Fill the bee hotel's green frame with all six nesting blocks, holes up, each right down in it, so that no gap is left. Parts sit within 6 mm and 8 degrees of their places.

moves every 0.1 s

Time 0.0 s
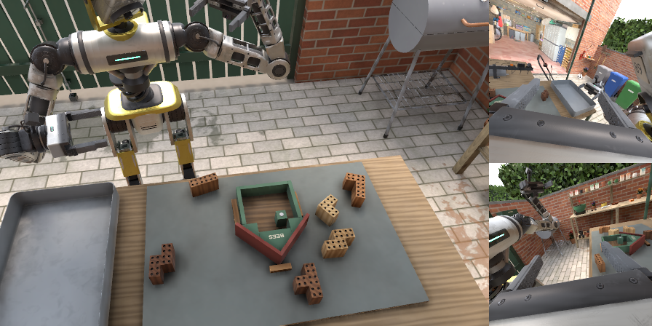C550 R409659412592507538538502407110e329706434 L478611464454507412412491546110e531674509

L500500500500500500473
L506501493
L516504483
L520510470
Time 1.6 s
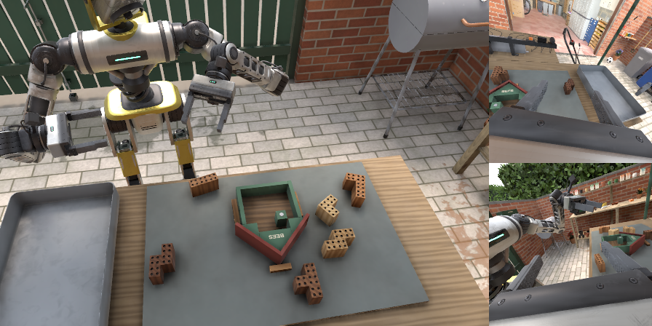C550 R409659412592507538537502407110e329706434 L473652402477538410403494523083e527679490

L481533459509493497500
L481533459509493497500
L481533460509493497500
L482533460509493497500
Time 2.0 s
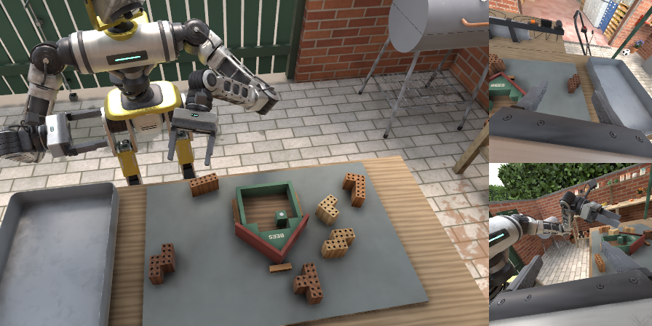C550 R409659412592507538537502407110e329706434 L466667385487550414401496512083e517683471

L482533460509492498500
L482534460510492498500
L481533460510493498500
L481533460509493499500
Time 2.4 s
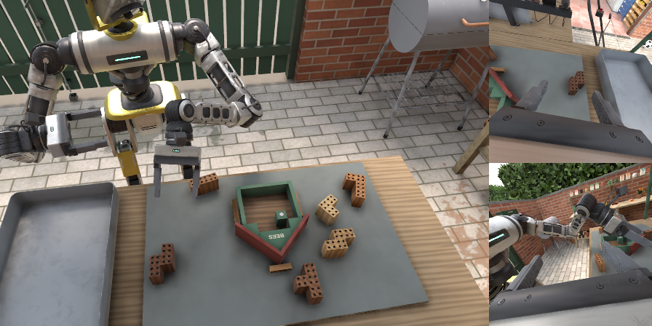C550 R409659412592507538537502407110e329706434 L458681368498563422400498502083e504684457

L481533460509492499500
L481533460509492499500e470483472
L481532460509493500500e473471471
L486527466508494500500e474473476
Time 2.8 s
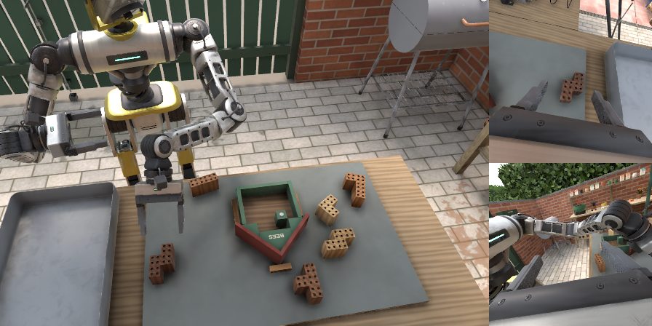C550 R409659412592507538537502407110e329706434 L451694353505571430400500492083e491677445

L489520475506495500500e475481483
L493511485503497501500e484489490
hold
hold
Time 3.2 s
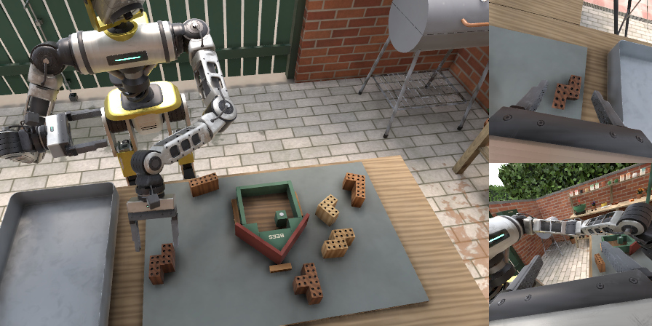C550 R409659412592507538538502407110e329706434 L448700345508575435401500488083e483672440

hold
hold
L501510495
L501520490
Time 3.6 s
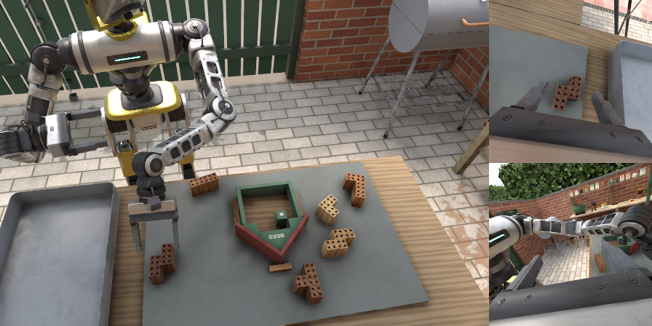C550 R409659412592507538538502407110e329706434 L448702344508575435401500487083e483672440

L500524491e493503499
L500522494e497499499
L501517497
L501512499
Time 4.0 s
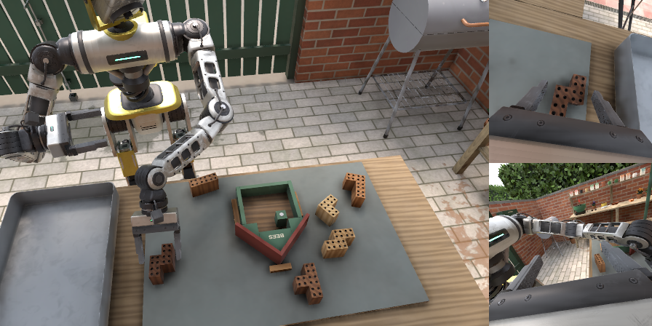C550 R409659412592507538537502407110e329706434 L448711342508575435401500488083e481673440

L500508500
L500506500
hold
hold
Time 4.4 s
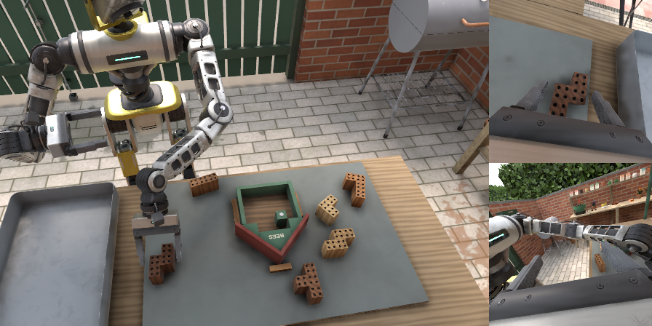C550 R409659412592507538537502407110e329706434 L448713342508575435401500488083e481674440

L500500500
hold
L500500500500500500460
L500500500500500500460
L500500500500500500460
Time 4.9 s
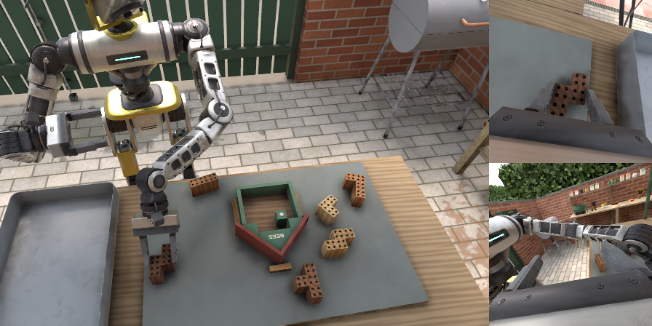C550 R409659412592507538538502407110e329706434 L448713342508575435401500488058e481674440

L500500500500500500490
L500499500500500500490
L500492500500500500490
L501482501
L505467503500499500500
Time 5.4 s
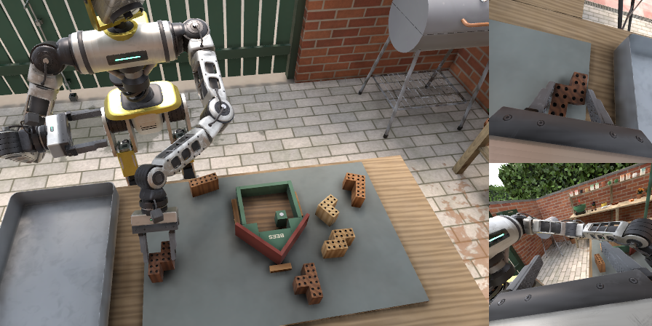C550 R409659412592507538538502407110e329706434 L449708342508575435401500488058e481673440

L510456506
L520454512
L531461519
L541473524
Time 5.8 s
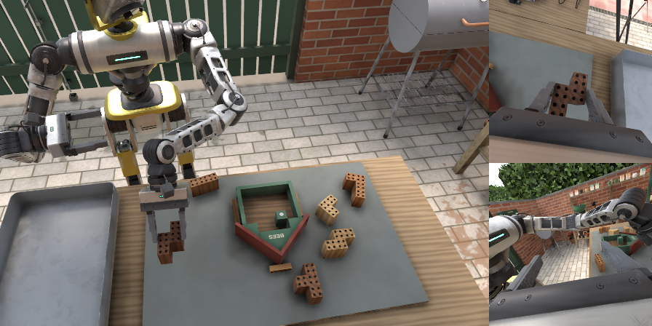C550 R409659412592507538538502407110e329706434 L457692347509575435401500487058e491667441

L545483527500499500500
L547492529
L548497530
L549500530
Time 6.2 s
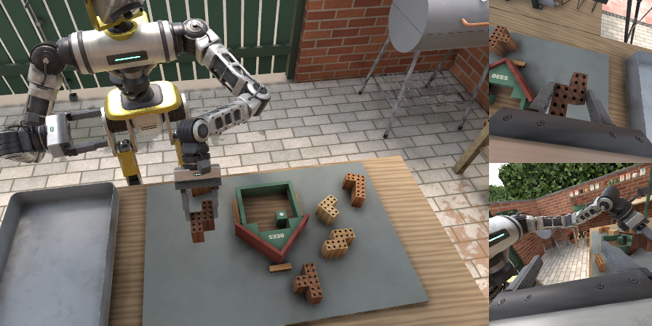C550 R409659412592507538538502407110e329706434 L476686359509575435401500486058e509667453

L548501530501499500500
L548501529
L548502529
L547503529500499500500
